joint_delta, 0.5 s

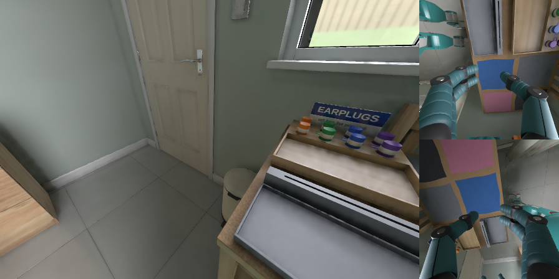R joints 105 89 -74 101 -69 101 37, 419 -356 355, 0 0 -100, -100 0 0, 37, tips 0 -28 146, 12 26 146, -12 26 146. L joints 122 22 -77 71 -67 94 76, 421 -103 350, 0 -1 -100, 100 0 0, 38, tips 0 28 146, 12 -27 146, -12 -27 147. Torso joints 480. Base. Head 46 31. Camera 171 65 276, 59 61 -52, 72 -70 0

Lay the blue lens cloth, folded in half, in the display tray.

R501499500502500500503499t500500500i500500500m500500500 L500503500504500500501499t500500500i500500500m500500500 B508446561
